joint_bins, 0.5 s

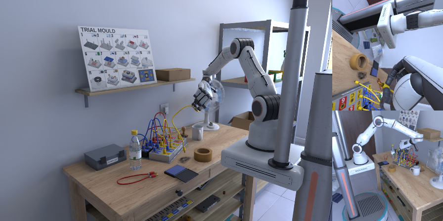R joints 32 38 81 -98 -133 28, 555 -129 265, 34 59 -73, -86 51 1, 0, tips 26 50 155, 27 79 158, 9 64 89, -14 62 79, -32 60 71. Torso joints 554. Base. Camera -319 1084 641, 66 -71 -25, -74 -68 0

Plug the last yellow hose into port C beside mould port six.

128 128 128 128 128 128 0 128 128 128 128 128 128 128 128 128 128 128 128 128 128 128 128 128 128 128
